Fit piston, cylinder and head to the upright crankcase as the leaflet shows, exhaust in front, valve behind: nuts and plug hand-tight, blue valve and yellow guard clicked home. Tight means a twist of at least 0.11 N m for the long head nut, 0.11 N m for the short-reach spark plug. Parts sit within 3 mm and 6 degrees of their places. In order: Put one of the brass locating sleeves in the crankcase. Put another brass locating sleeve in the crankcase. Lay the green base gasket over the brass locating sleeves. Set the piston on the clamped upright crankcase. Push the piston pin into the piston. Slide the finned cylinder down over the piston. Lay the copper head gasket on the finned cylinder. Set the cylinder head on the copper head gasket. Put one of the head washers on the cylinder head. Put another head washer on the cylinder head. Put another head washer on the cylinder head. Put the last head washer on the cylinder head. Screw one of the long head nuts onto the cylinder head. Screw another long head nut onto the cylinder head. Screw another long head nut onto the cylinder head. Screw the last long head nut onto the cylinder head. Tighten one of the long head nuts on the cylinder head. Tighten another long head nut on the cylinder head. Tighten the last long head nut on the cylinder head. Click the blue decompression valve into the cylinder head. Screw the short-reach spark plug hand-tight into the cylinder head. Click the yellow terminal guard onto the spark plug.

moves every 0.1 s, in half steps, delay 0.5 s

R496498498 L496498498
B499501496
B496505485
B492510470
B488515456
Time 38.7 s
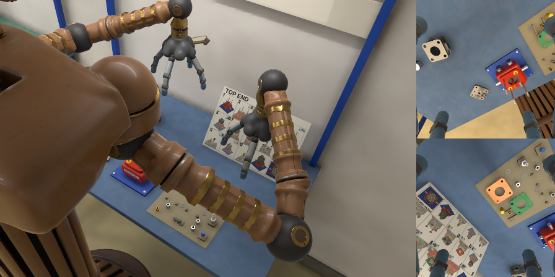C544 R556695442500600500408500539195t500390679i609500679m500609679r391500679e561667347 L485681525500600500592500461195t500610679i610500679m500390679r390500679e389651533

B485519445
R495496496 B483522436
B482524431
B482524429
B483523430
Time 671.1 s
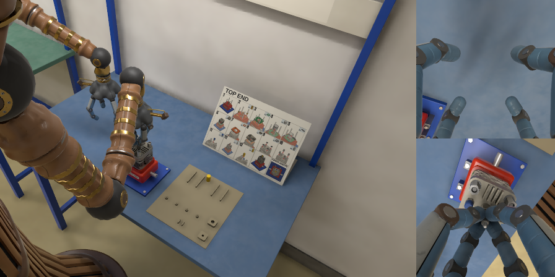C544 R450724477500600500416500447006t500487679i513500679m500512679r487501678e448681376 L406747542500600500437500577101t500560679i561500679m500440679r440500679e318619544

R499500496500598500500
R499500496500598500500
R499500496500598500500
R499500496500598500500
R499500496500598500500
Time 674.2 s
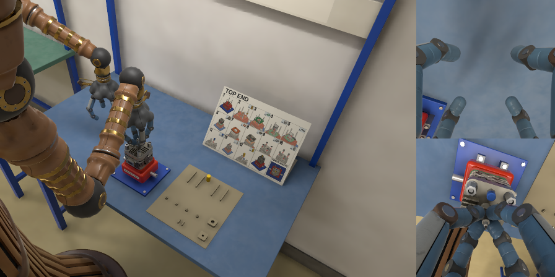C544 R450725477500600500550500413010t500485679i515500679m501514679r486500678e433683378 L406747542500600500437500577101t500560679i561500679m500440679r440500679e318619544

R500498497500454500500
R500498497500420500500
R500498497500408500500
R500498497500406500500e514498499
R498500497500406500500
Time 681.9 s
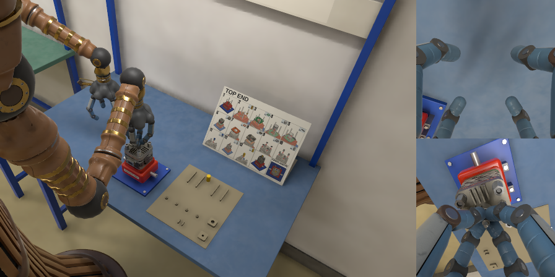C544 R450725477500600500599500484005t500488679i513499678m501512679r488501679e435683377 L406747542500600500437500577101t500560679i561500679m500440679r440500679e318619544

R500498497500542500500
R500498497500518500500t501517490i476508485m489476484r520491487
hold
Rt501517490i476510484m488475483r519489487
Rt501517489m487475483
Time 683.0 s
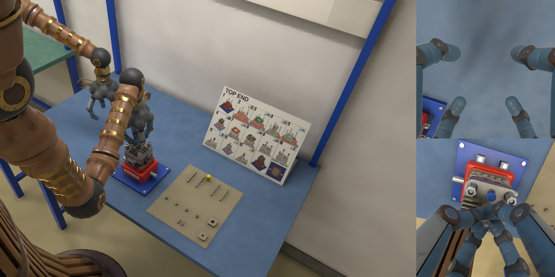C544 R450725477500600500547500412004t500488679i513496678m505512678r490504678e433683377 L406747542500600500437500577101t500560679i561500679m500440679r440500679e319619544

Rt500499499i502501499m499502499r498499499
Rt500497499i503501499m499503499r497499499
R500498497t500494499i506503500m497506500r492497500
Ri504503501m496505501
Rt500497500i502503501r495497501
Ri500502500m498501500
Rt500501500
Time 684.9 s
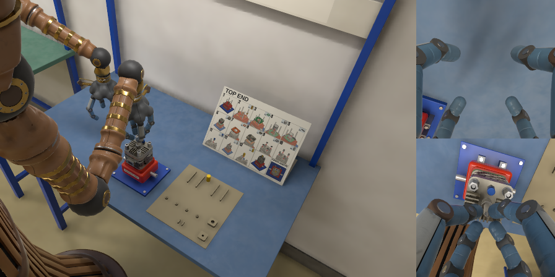C544 R450717478500600502547501412020t500481678i519499679m500520679r480500679e437682379 L406747542500600500437500577101t500560679i561500679m500440679r440500679e318619544

R505490496e535490507
R503490498e532490506
R506492495e531488505
R506494495e530490503
R506492495e528490504
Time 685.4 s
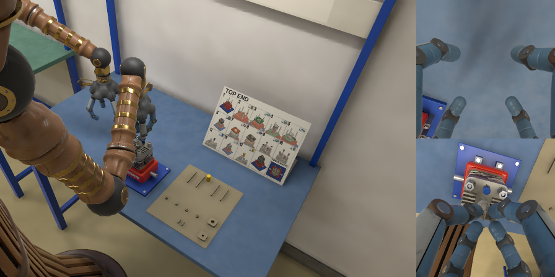C544 R452715477500600501547501412020t500481678i519499679m500520679r480500679e449680378 L406747542500600500437500577101t500560679i561500679m500440679r440500679e318619544

R506490495e525490507
R506490495e522490506
R505490496e522490506
R505492496t500499500i501501500m500501500r499500500e522490506
R528508494t500494500i506501500m500505500r494500500e520492498
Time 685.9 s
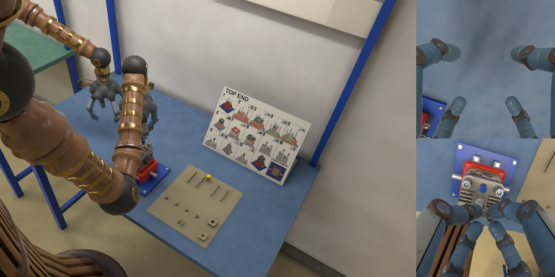C544 R454713477500600500547500412020t500481678i519499679m500520679r480500679e457678378 L406747542500600500437500577101t500560679i561500679m500440679r440500679e318619544

R561534493e519496489
R586550492e520496483
R593554492e521496485
R591554493e522494489
R589554493e524492492
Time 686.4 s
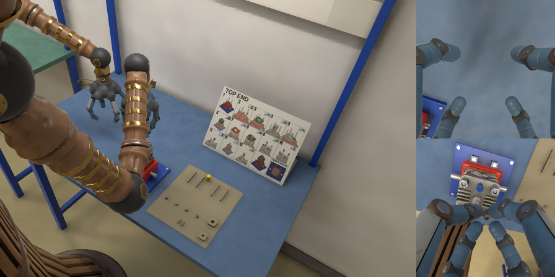C544 R455711477500600500547500412020t500480678i520500679m500520679r480500679e462676378 L406747542500600500437500577101t500560679i561500679m500440679r440500679e318619544

R589554493e526488496
R587554491e529486499
R589552493e531484502
R589552493e533482508
R589554493e535480511
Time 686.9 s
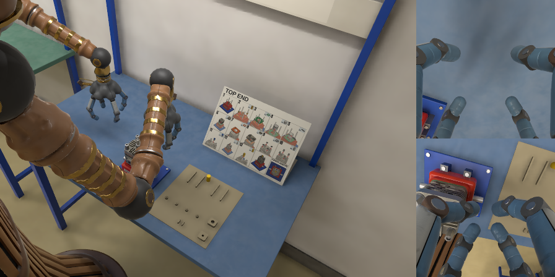C544 R474723476499600500547500412030t500475678i525500679m500525679r475500679e467675374 L406747542500600500437500577101t500560679i561500679m500440679r440500679e318619544

R589554493
R584552493
R580550494
R559546496
R528542497
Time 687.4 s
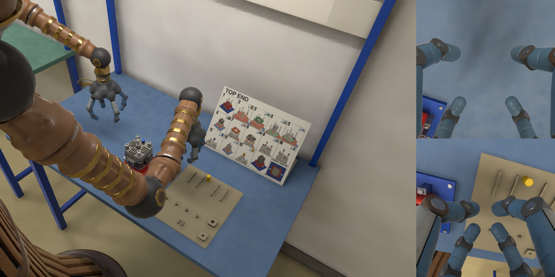C544 R501740474499600500547500412030t500475678i525500679m500525679r474500679e475672373 L406747542500600500437500577101t500560679i561500679m500440679r440500679e318619544

R505530496
R496512498
hold
R498498497
hold
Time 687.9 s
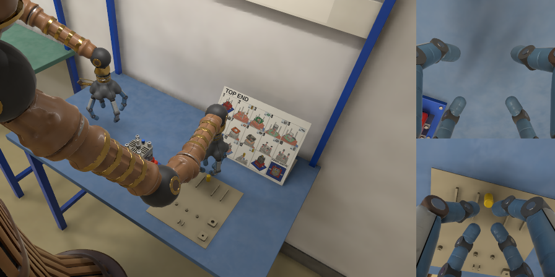C544 R522753473499600499547500412030t500475678i525500679m500525679r474500679e483665379 L406747542500600500437500577101t500560679i561500679m500440679r440500679e318619544

R498504494
R495512494
R495522494
R496528495e506492515
R499530496
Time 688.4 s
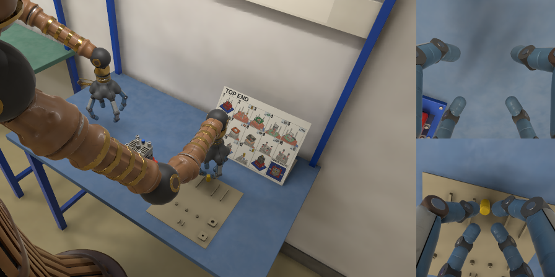C544 R524759473500600500547500412030t500475678i525500679m500525679r474500679e482666379 L406746542500600500437500577101t500560679i561500679m500440679r440500679e318619544

R500526497
R500516497
R500504497
hold
Rt500503500i497500500m500497500r503500500
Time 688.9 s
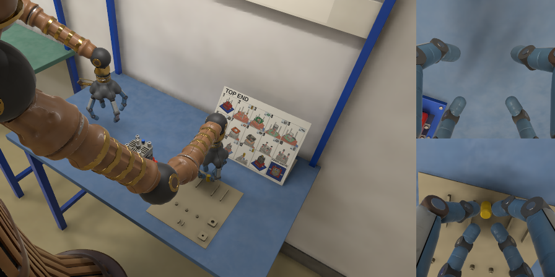C544 R523764472500600500547500412030t500475678i525500679m500525679r474500679e482666380 L406747542500600500437500577101t500560679i561500679m500440679r440500679e318619544

Rt500504500i495500500m500495500r505500500
Rt500504500
Rt500504500i495500500m500495500r505500500
Rt500504500i495500500m500495500r505500500
Rt500504500i495500500m500495500r505500500
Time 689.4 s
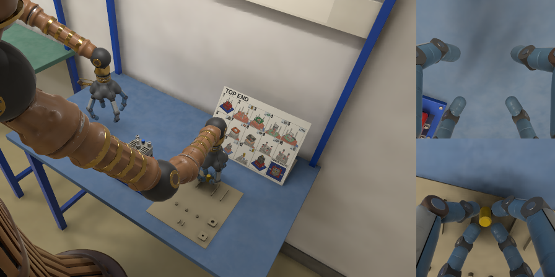C544 R524768472500600500547500412030t500475678i525500679m500525679r474500679e482665381 L406747542500600500437500577101t500560679i561500679m500440679r440500679e318619544

Rt500504501i495500500m500494500r505500500
Ri494500500m500497500r506500500
Rt500502499i496500498m500496498r504500498
Rt500505496i492500495m500491494r508500495
Rt500507494i489500492m500488492r511500492
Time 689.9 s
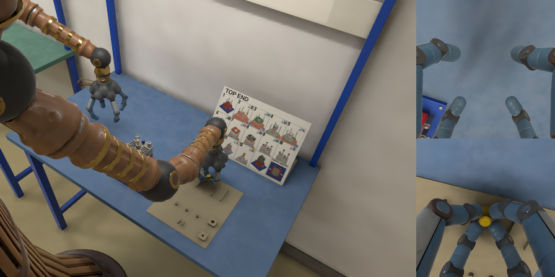C544 R524768472500600500547500412018t500481679i519500679m500519679r481500679e482665381 L406747542500600500437500577101t500560679i561500679m500440679r440500679e318619544

Rt500507496
Ri490500494m500490494r510500494
Rt500506497m500490495
hold
R498494497t500508495i487500493m500487493r513500493
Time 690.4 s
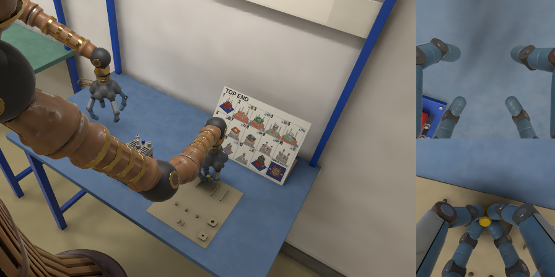C544 R524768472500600500547500412013t500483679i517500680m500516680r483500680e482665381 L406747542500600500437500577101t500560679i561500679m500440679r440500679e318619544

R498478497t500513492i480500488m500480488r520500488
R493458497t500515491i478500486m500478486r522500486
R467446499500494500500
R440442499500486500500i478500486m499478486
R424440501499482498500e486514481
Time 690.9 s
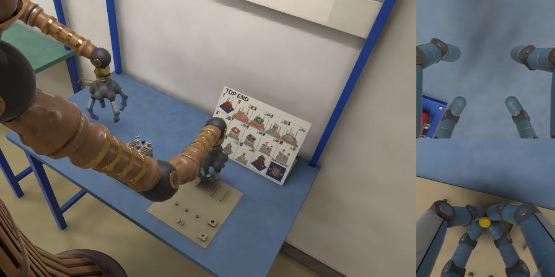C544 R524768472500600500547500412013t500483678i516500678m500515678r484500678e482665381 L406747542500600500437500577101t500560679i561500679m500440679r440500679e318619544

R417442501497480500500r521499487
R417442501498480501500
R415444502498480501500
R417442501498480501500
R414442501498480501500e491504504
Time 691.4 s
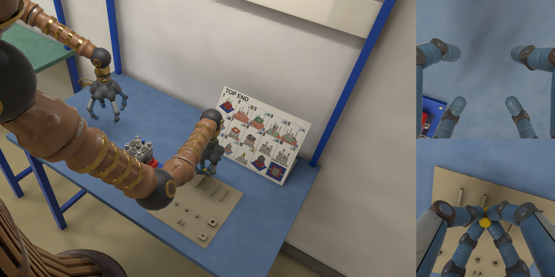C544 R517757473500600501551501414011t500484678i516500678m501515678r485500678e479669376 L406747542500600500437500577101t500560679i561500679m500440679r440500679e318619544

R415442502498480501500e496500508
R415442502497480502500e497500512
R414442501497480502500e497498517
R414442501498480501500e499496518
R415442502498480501500e500494524
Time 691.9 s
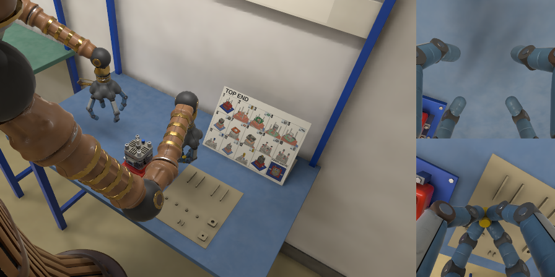C544 R494740474501600501566500425011t500484678i516500678m500515678r485500678e472673371 L406747542500600500437500577101t500560679i561500679m500440679r440500679e318619544

R415442502498480501500e503494528
R417442501498480501500e504492532
R424452501498482501500e504490532
R448480500498488501500
R472504498500494503500
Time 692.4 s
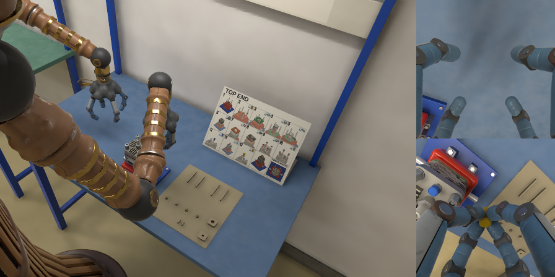C544 R471724476501600501579500439011t500484678i516500678m500515678r485500678e469674372 L406747542500600500437500577101t500560679i561500679m500440679r440500679e318619544

R488508497501496502500
hold
hold
hold
R500498497
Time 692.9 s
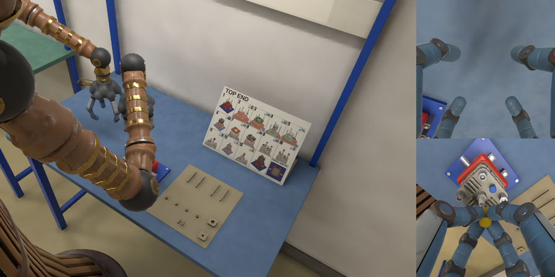C544 R452712477501600500588499452011t500484678i516500678m500515678r485500678e469673379 L406747542500600500437500577101t500560679i561500679m500440679r440500679e318619544

R503500498
hold
R502502496
R502504496
R499508496m500479487
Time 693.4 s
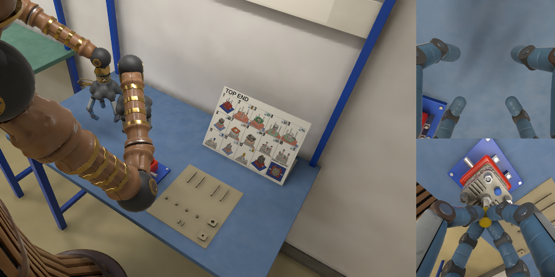C544 R450713477500600500589500454011t500484678i516500678m500515678r485500678e468674378 L406747542500600500437500577101t500560679i561500679m500440679r440500679e318619544

R499508496
R499508496
R499510498
R499510498
R499508496
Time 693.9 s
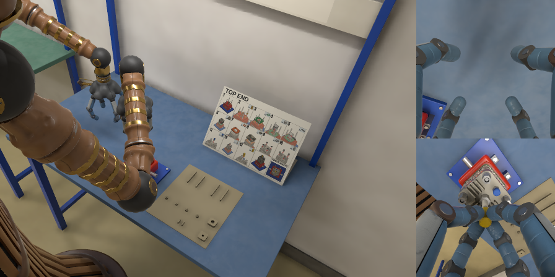C544 R451714477500600500589500454011t500484678i516500678m500515678r485500678e468674378 L406747542500600500437500577101t500560679i561500679m500440679r440500679e318619544

R499508496
R499510496
R500510497
R500508497
R500508497
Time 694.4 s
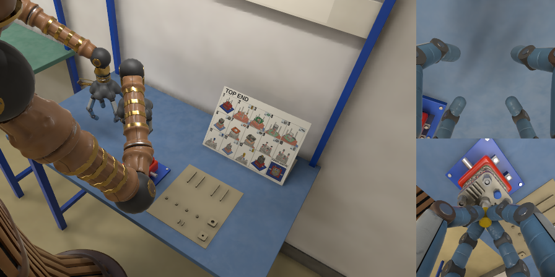C544 R450717477500600500589500454011t500484678i516500678m500515678r485500678e467674377 L406747542500600500437500577101t500560679i561500679m500440679r440500679e318619544

R499510496
R499510496e507496503
R499508496
R500508497
R500510497
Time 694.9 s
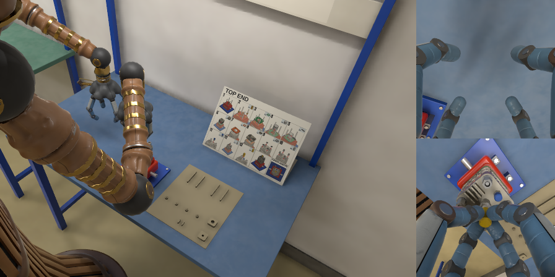C544 R450720477500600500589500454011t500484678i516500678m500515678r485500678e466675377 L406747542500600500437500577101t500560679i561500679m500440679r440500679e318619544

hold
hold
Ri479500488m501480488r520499488
R499504498t500507497i490500495m500490495r510500495
R499500498t500499500i500500501m500499500r501500500
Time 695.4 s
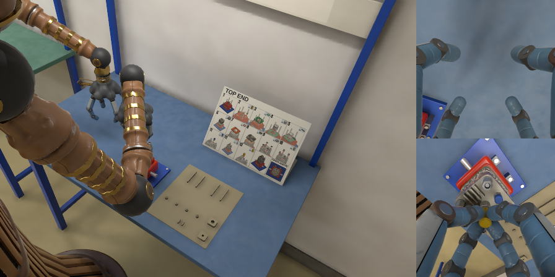C544 R451722477500600500589500454011t500484678i515500678m500515678r485500678e466675376 L406747542500600500437500577101t500560679i561500679m500440679r440500679e318619544

Ri501500500m500501500r499500500
R499500496t500498499i501500499m500501499r499500499
Rt500498499i502500499m500502499r498500499
Rt500497500i503500500m500503500r497500500
Rt500493501i508500500m500509500r492500500
Rt500495501
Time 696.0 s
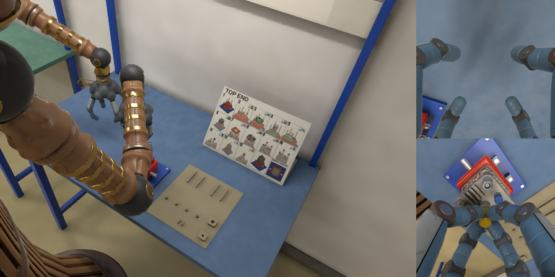C544 R450722477500600500589500454013t500483678i516500679m500516679r484500678e466675376 L406747542500600500437500577101t500560679i561500679m500440679r440500679e319619544

Rt500496501i505500501r495500501
R500496497m500502501
R500476497m500501501
R501458492t500497500i503500500m500503501r497500500
R509458464t500491500i509500500m500508500r491500500
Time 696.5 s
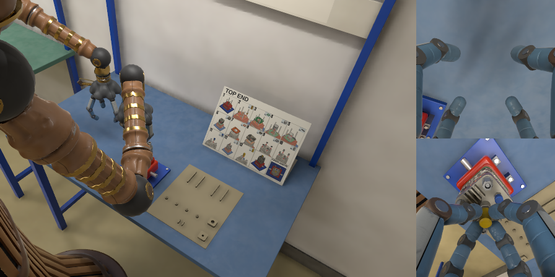C544 R450722477500600500589500454022t500478678i520500678m500520678r480500678e465675376 L406747542500600500437500577101t500560679i561500679m500440679r440500679e318619544

R516468437t500486500i514500500m500514500r486500500e491514457
R519482427e485516449
R518492433e502506452
R516496437m500503500e524496455
R521496433e547486449
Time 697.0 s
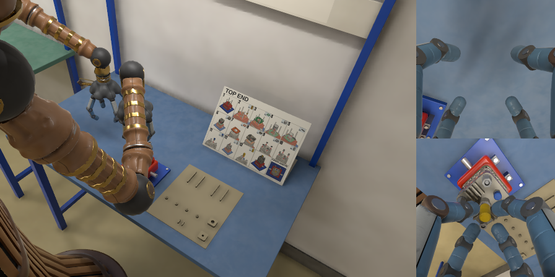C544 R451717477500600501589500454032t500474679i526500679m500526679r474500679e466675377 L406747542500600500437500577101t500560679i561500679m500440679r440500679e318619544

R521496430e562476443
R524496424e580462437
R523494416e595446431
R521498420497500502500e595438433
R516506441e574444456
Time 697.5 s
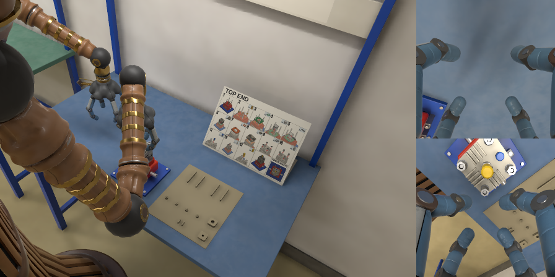C544 R455712462500600502589501454059t500460679i539500679m500540679r461500679e465678362 L406746542500600500437500577101t500560679i561500679m500440679r440500679e318619544

R507512465e548462478
R501508484e522482494
hold
hold
hold
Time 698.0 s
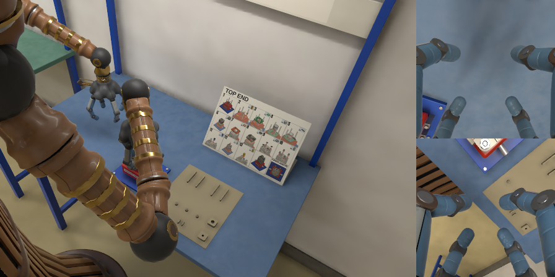C544 R461711441501600502589500454060t500460679i540500679m500540679r460500679e486667342 L406746542500600500437500577101t500560679i561500679m500440679r440500679e318619544

hold
hold
hold
hold
hold
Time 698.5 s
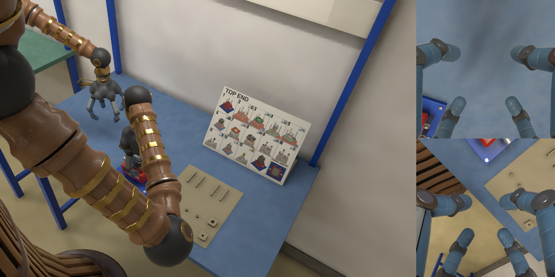C544 R462713437500600500589500454060t500460679i540500679m500540679r460500679e492662338 L406747542500600500437500577101t500560679i561500679m500440679r440500679e318619544

hold
hold
hold
hold
hold
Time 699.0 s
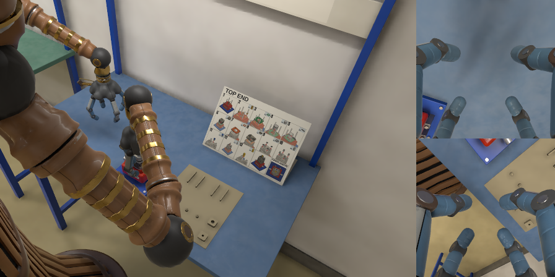C544 R462713436500600500589500454060t500460679i540500679m500540679r460500679e492662338 L406746542500600500437500577101t500560679i561500679m500440679r440500679e318619544

hold
hold
hold
hold
hold
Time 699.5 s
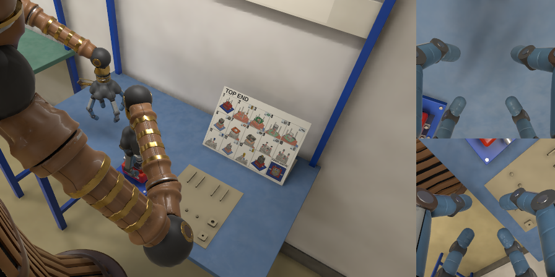C544 R462713437500600500589500454060t500460679i540500679m500540679r460500679e492662338 L406747542500600500437500577101t500560679i561500679m500440679r440500679e318619544

done
